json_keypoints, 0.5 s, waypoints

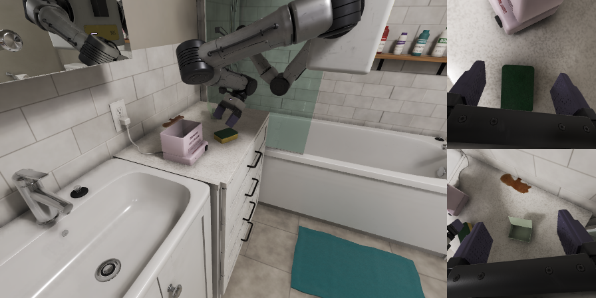R 559 -168 1130, 52 56 -65, 68 -73 -9, 94. L 381 127 940, 34 53 -77, 84 -54 0, 94. Base. Camera 14 902 1306, 36 -78 -52, -90 -43 1
{"right": {"points": [497.3, -235.4, 1207.5, 520.8, -126.8, 1134.6, 598.1, -210.0, 1124.8]}, "left": {"points": [339.6, 63.3, 1032.5, 428.5, 96.6, 939.6, 332.6, 158.3, 939.9]}, "base": [0.0, 0.0, 0.000]}

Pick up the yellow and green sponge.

{"left": {"points": [332.9, 44.2, 987.1, 426.6, 88.3, 903.9, 329.2, 147.6, 903.6]}, "base": [0.3, 0.0, 0.000]}
